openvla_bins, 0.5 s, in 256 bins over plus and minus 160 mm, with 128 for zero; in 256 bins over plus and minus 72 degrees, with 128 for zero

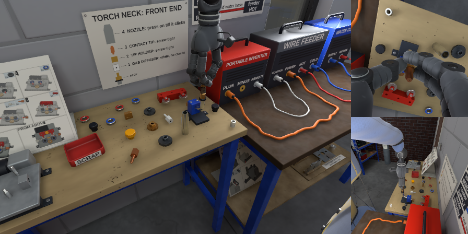R 100 -121 685, 3 80 60, -75 42 -51, 0, tips 0 -15 176, 15 -1 173, -15 16 178. Base. Camera 1320, -3 -80 -60

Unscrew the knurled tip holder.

131 125 131 125 56 73 0 128 128 128 128 128 128 128 128 128 128 128 128
